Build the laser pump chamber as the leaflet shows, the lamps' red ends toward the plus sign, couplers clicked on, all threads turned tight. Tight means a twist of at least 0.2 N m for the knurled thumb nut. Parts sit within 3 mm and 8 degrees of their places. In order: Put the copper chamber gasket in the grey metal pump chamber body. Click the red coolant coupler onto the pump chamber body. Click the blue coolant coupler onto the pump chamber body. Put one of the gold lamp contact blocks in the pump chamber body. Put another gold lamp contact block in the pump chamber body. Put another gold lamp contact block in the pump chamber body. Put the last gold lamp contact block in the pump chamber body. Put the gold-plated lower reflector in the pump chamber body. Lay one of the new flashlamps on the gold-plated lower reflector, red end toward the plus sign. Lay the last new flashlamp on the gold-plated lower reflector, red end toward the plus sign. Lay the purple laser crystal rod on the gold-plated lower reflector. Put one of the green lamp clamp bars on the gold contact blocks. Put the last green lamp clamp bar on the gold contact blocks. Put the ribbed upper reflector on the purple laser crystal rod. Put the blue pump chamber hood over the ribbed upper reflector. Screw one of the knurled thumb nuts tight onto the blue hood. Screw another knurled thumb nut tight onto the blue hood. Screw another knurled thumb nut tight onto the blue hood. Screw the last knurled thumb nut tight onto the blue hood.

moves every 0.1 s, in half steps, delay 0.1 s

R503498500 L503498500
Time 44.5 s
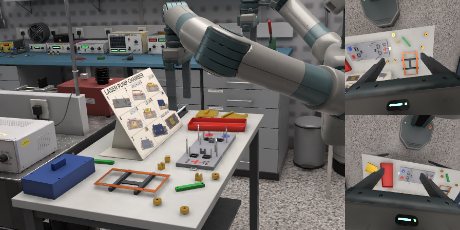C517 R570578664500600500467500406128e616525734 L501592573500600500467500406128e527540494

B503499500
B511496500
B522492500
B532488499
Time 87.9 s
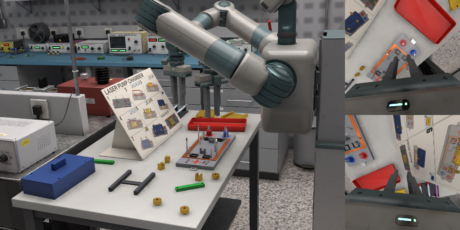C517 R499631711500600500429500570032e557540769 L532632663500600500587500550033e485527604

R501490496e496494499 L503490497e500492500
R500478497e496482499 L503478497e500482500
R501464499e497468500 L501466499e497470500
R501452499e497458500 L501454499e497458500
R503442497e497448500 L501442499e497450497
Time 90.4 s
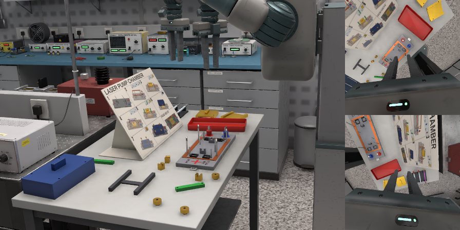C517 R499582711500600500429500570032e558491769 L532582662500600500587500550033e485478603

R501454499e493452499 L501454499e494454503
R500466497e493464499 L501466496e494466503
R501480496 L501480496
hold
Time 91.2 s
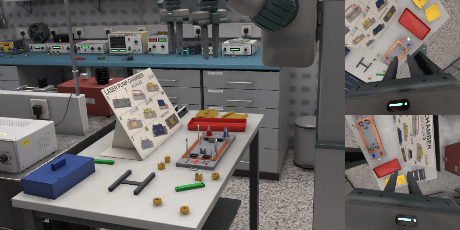C517 R499574711500600500429500570032e557482769 L532574663500600500587500550033e485468604

B488503534
B483504548
B482504552
B484503547
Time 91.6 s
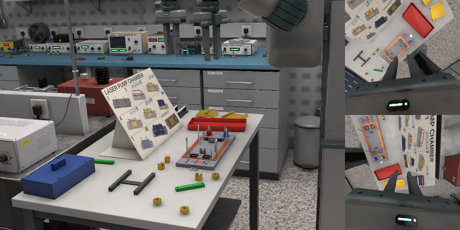C517 R495574696500600500422500562032e549482761 L533574651500600499581500559033e491468590

R501498501 B489503532
B495501514
hold
hold
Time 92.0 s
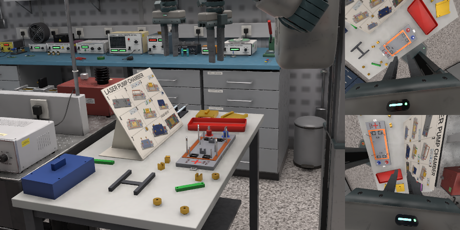C517 R494573684500600500417500556032e539482752 L535573642500600500576500565033e499468576

hold
hold
hold
hold
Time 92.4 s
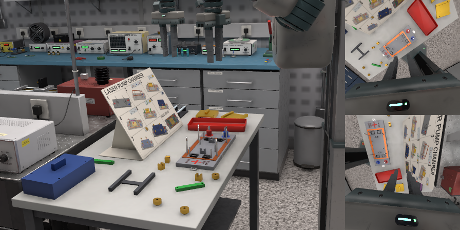C517 R493573686500600500417500556032e540482752 L534574644500600500576500565033e499468577

hold
hold
hold
hold
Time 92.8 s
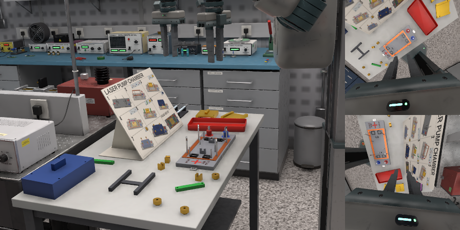C517 R493573685500600500417500556032e540482752 L535573643500600500576500565033e499468576

hold
hold
L494512492500502500500
L484528488500504500500
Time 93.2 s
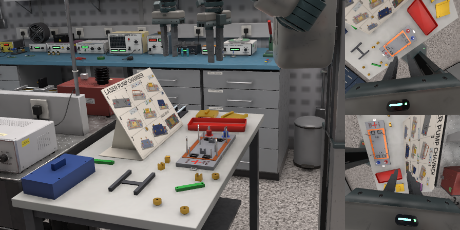C517 R493573685500600500417500556032e540482752 L535573643500600500576500565033e499468576

L471552478500506500500
L458570471500510500500
L448588462500514500500
L440600459501520501500e460578464
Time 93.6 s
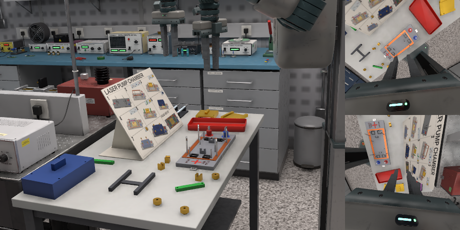C517 R493573685500600500417500556032e540482752 L530582640501600499578500562033e496474575

R503498497 L435608458501528501500e461584460
L432612458501538501500e464588460
L430612461501552501500e466590460
L428610462501564501500
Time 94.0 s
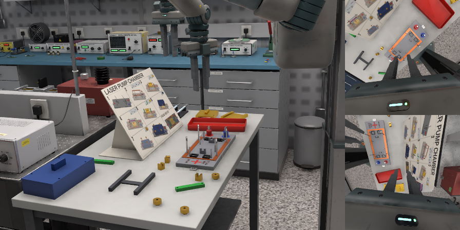C517 R493573685500600500417500556032e540482752 L519599634501600500587499549033e490486569

L426610465501574501500
L424610464500578503500
L421608461500574503500e485576472
L423606459500566503500e486588456
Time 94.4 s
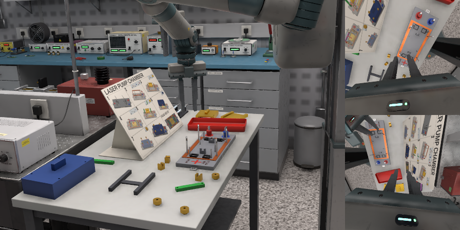C517 R493573685500600500417500556032e540482752 L507617629501600500599499511033e485500563

L421602455501552501500e490600446
L424600452501542501500e494612436
L430594452501530501500e498606438
Re494502497 L441584458501522501500e502590452
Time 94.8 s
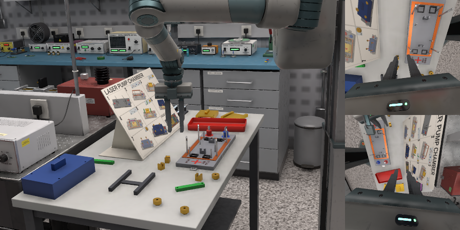C517 R493573685500600500417500556032e540482752 L494634622500600500598500482033e483515555

L455566469500514503500
L473552479
L486532489499504501500
hold
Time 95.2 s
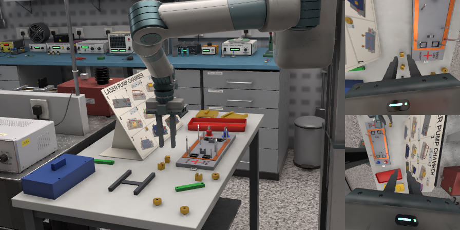C517 R493573685500600500417500556032e540482752 L487645617500600500597500474033e484527549

hold
hold
hold
L503506500501498501500
L501518501501496501500
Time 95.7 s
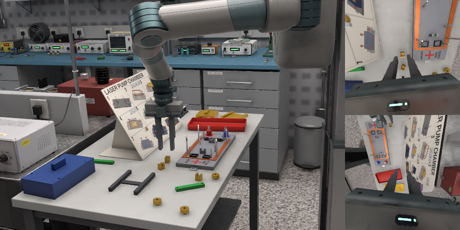C517 R493573685500600500417500556032e540482752 L486646617500600500597500474033e484528549

L501534501e503542497
L501544501500496500500e507564490
L503544500
L503540497
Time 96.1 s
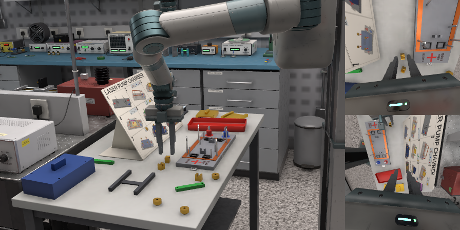C517 R493573685500600500417500556032e540482752 L487652617500600500597500476033e484533548

L501530499
L503520500
hold
L501504499
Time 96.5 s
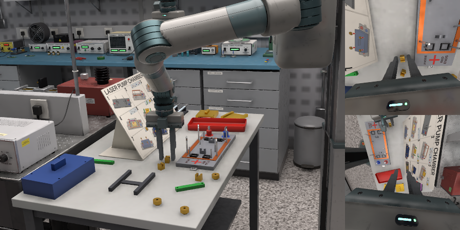C517 R493573685500600500417500556032e540482752 L487657617500600500597500476033e485539548

hold
L501500499
hold
hold
L503498500500500500476
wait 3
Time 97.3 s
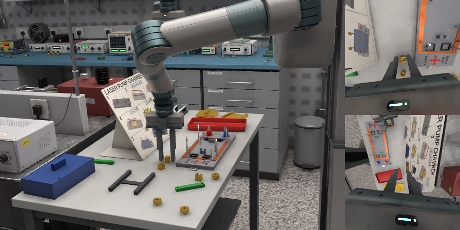C517 R493573685500600500417500556032e540482752 L486657617500600500597500476033e485540548

hold
hold
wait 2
L501488499
L503472500500498500500
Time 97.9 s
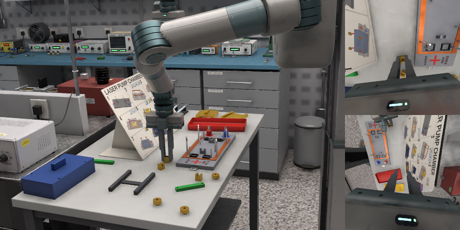C517 R493573685500600500417500556032e540482752 L486657617500600500597500476015e485540548

L509448505500490500500
L520426516500480500500
L536412534500464500500e493456513
L555404552500446500500e492458528
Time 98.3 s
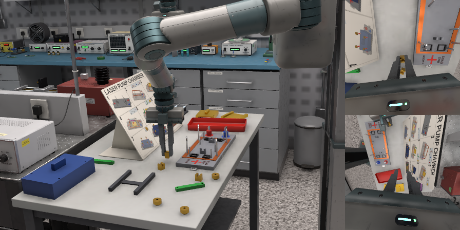C517 R493573685500600500417500556032e540482752 L487651618500600500598500480015e485536547

L572408566500428500500e491466547
L591416573501416499500e493478560
L608432572501408499500e495492572
L623450568501404499500
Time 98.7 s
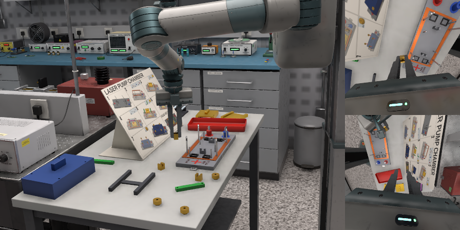C517 R493573685500600500417500556032e540482752 L497636628499600500599500515015e483530553

L632468565500404500500
L636482566501406499500
L629488573501410499500e511550607
L616494578500418497500
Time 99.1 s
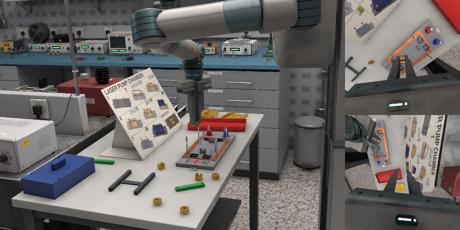C517 R493573685500600500417500556032e540482752 L517630639499600500578500562015e483533567

L598500577500430500500
L579510567500442500500
L558524550500458500500
L536538529501474499500
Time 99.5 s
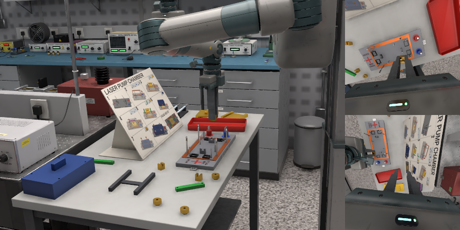C517 R493573685500600500417500556032e540482752 L533630651500600500547500588015e486542585

L519556515501486499500
L509574505e514554505
L506580500e514552502
L503572500e513544501
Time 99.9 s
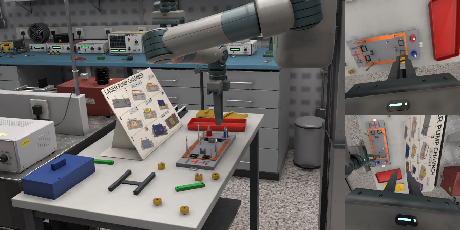C517 R493573685500600500417500556032e540482752 L538638655501600500536500593015e489550589

L501552499
hold
L500512497
hold
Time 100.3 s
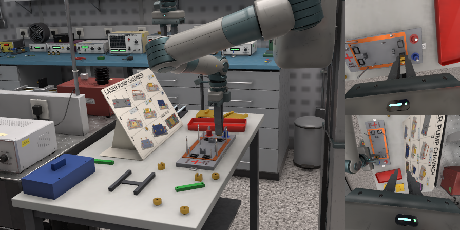C517 R493573685500600500417500556032e540482752 L538648656501600500536500593015e491556590

hold
hold
hold
L504502498
L504508498500500503500
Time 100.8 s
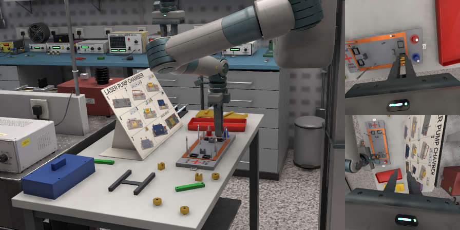C517 R493573685500600500417500556032e540482752 L538649656500600500536500593015e491556590

L504512498
L503512497
L501512499
L501512499
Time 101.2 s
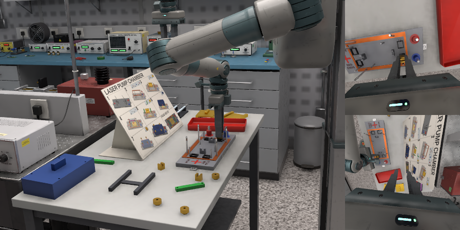C517 R493573685500600500417500556032e540482752 L538651656499600500536500593015e491557590

L501514499
L501514499
L501514499
L501512499
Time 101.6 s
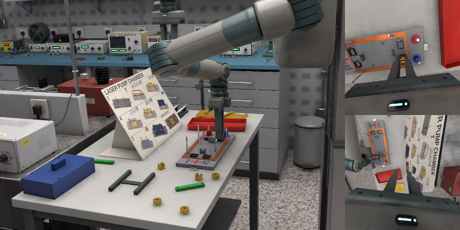C517 R493573685500600500417500556032e540482752 L538653656499600500536500593015e492559590

hold
L501498499
hold
hold
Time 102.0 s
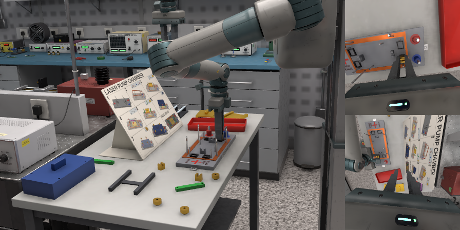C517 R493573685500600500417500556032e540482752 L538653656499600500536500593015e492559590

hold
hold
hold
R492496509500504500508 L503498497500500500510
R478494520500506500500 L503496497500500500508
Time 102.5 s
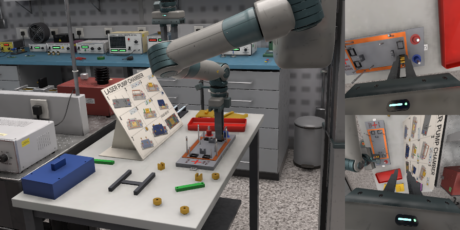C517 R493573685500600500417500556032e540482752 L538653656499600500536500593015e492559590

R459490541500512500500 L501494499
R441488557500518500500 L501492499
R421486574501524501500 L501480499
R406488584501528501500e492516500 L501464499
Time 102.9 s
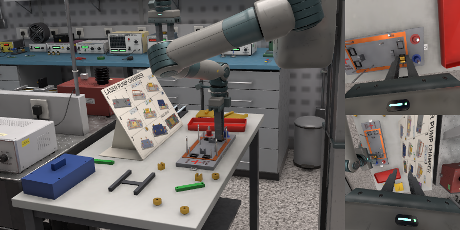C517 R488572691500600499420501560040e541483754 L538653656499600500536500593023e492559590

R393494589501532501500e480520492 L500438497
R386502588501534501500e468522481 L501418496
R383508588501536501500 L501410496
R385510589501536501500 L500416494500498500500
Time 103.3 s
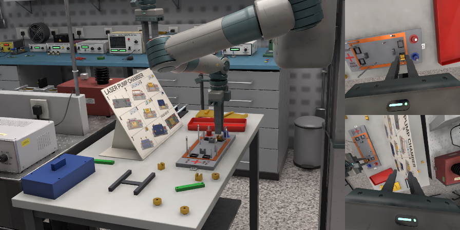C517 R471571705501600499431501573040e539486754 L538645656499600500536500593023e490554590

R397508587501536501500 L490430488500494500500
R411506581501532501500 L478446479500490500509
R430512571503528503500 L461462463500482500500e482468447
R443524559503524503500 L445474450500472500500e480472426
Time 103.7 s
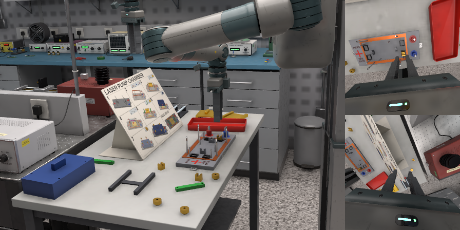C517 R454573719501600499447501585040e532491750 L536633655499600500534500594029e488547588

R454552548503520503500 L431486437500464500500
R461582541501516501500 L420496427500458500500
R468612533501514501500 L417504421500454500500
R477632527501510501500 L422508423500452500500
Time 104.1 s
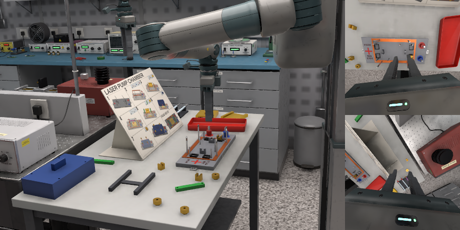C517 R445580728500600500457501590040e528498747 L526630646499600500517500599032e485543575

R482642522501508501500e467586480 L432510427500450500500
R488646516501506501500 L442510431500450500500
R492646512 L449512435500450500500e506504415
R494648506501504501500 L452512435500450500500e509504418
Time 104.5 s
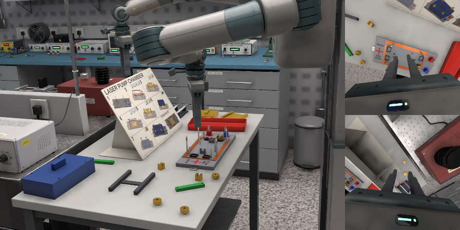C517 R441602732501600500462500593040e523511745 L514632634500600500490500599032e485544558

R499648504 L449514432500450500500e512504418
R500644503 L442516428500450500500e516506413
R500630500500502503500 L430520422500450500500e520508409
R500612500 L417524419500452500500e523506409
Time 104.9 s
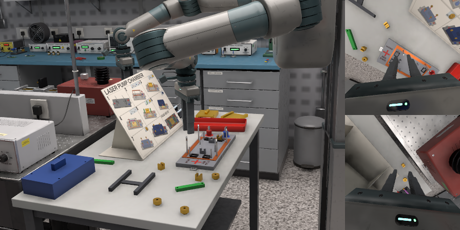C517 R440626733501600500464500593040e519526741 L506634624500600500463500593032e486545544

R501592499 L407528415500454500500e525502413
R503576500 L405530417500460500500
R504550498 L413534426500466500500
L428536439500472500500
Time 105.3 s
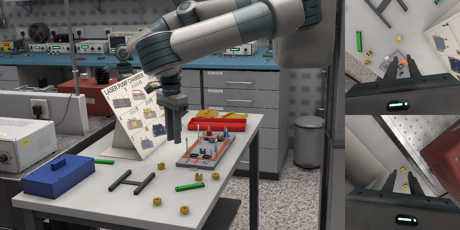C517 R440643734500600500464500593040e518538736 L492638611500600500440500580032e490545530

L449538457499480501500
L470536471
L486526486
hold
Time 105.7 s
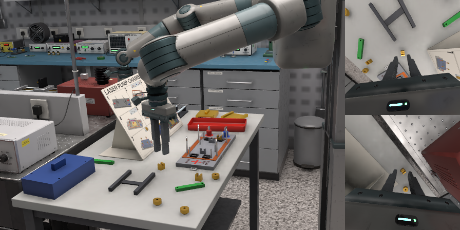C517 R440646733500600500464500593040e517541735 L482644603501600500431500572032e493547524

hold
L501500499
hold
hold
hold
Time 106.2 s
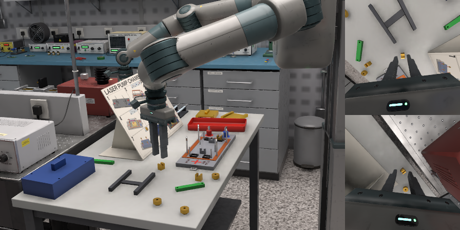C517 R440646733500600500464500593040e517541735 L481646602500600500430500572032e493548524

L503498500
R504496501 L504498501
hold
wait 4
Re488496480
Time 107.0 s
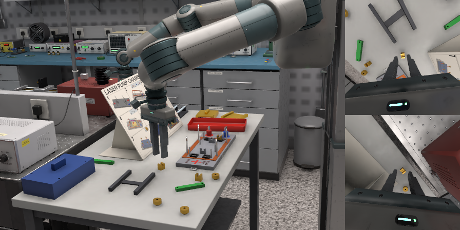C517 R440646734500600500464500593040e517540736 L481646602500600500430500572032e493549524

Re484490476
Re481482471
Re479484469
Re479488469
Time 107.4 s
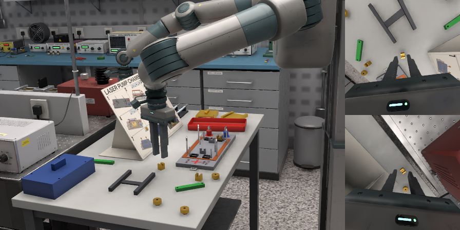C517 R440646734500600500464500593040e516538734 L481646602500600500430500572032e493548524

Re481488468
hold
hold
hold
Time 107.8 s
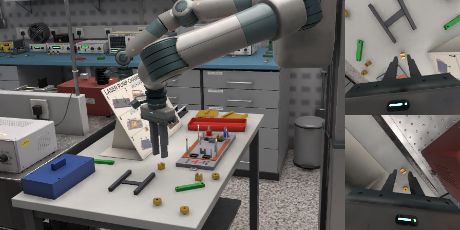C517 R440646734500600500464500593040e514534731 L481646602500600500430500572032e493548524

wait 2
R504504498500496500500
R504510501500490500500
R506520503500484500500
R506524503500482500500e500548492
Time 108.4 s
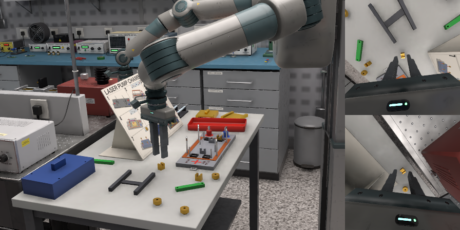C517 R440647734500600500463500593040e514534730 L481646602500600500430500572032e493548524

R507528501500484500500e501554493
R506530503500488500500e504556490
R506532503500492500500e505556486
R506534500e502560480
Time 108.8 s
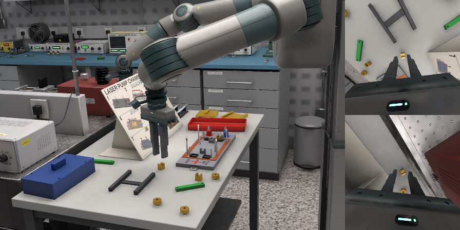C517 R440652734500600500454500589040e514540730 L481646602500600500430500572032e493549524

R504528498e502554480
R504520498e501544482
hold
hold
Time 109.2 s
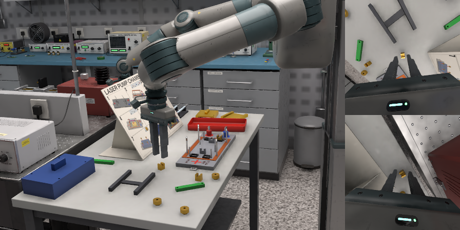C517 R441657734501600500453501588040e515547729 L481646602500600500430500572032e493548524

R504500498
hold
hold
hold
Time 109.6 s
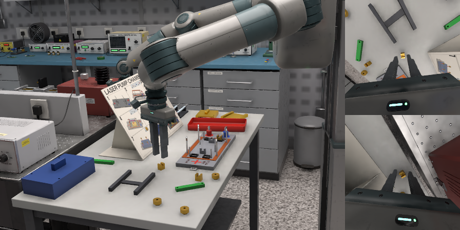C517 R440658734500600500453500588040e515548729 L481646602500600500430500572032e493549524

R504496498500500500468
hold
hold
hold
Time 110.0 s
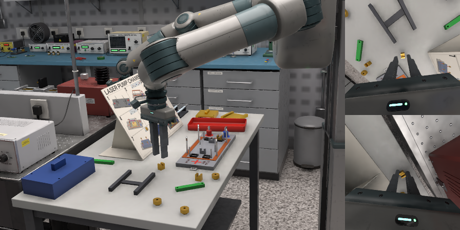C517 R440658734501600500453501588024e515548728 L481646602500600500430500572032e493549524

R504492498
R506476500
R506452500e505474521
R506424500
R506400500
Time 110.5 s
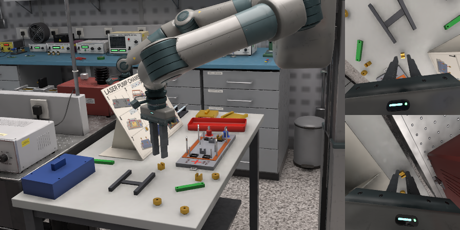C517 R441654734500600500453500588024e516546730 L481646602500600500430500572032e493549524

R507380501e514428544
R507364501e515424542
R509354503
R511350505
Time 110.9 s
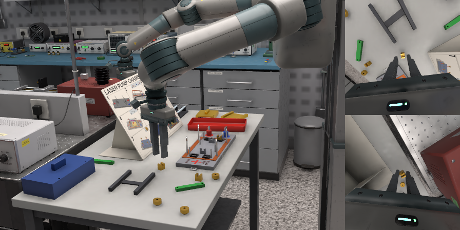C517 R441635735500600500453500588024e518533739 L481646602500600500430500572032e493548524

R516350507
R521352509500498500500
R527362515
R532378519
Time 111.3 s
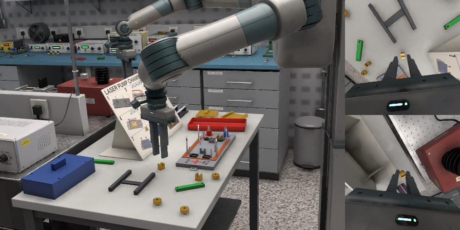C517 R443612736500600500452500588024e523518746 L481646602500600500430500572032e493548524

R539410523499496499500
R543444527
R550486531500496497500e532486530
R555522535501496499500e536500534
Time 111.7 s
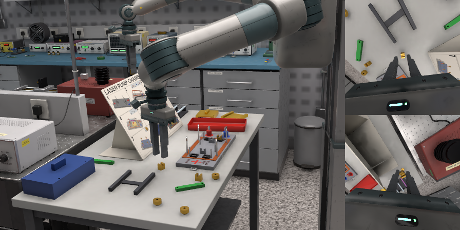C517 R449598740500600500451500587024e530508753 L481646602500600500430500572032e493548524

R567556537500494500500e539518543
R581578533500492500500e551536554
R598586525500492500500e562546562
R611582509500490500500e568544562
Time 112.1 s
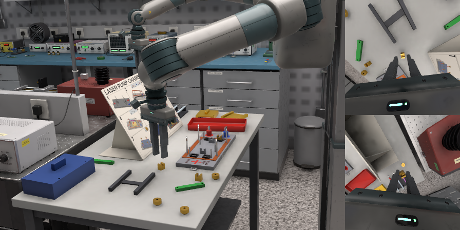C517 R459607746500600500448500585024e537509760 L481646602500600500430500572032e493549524

R620566484500490500500e566528555
R625548462499490499500e569528552
R627530439499490499500e566528546
R624520422499492499500e556522537
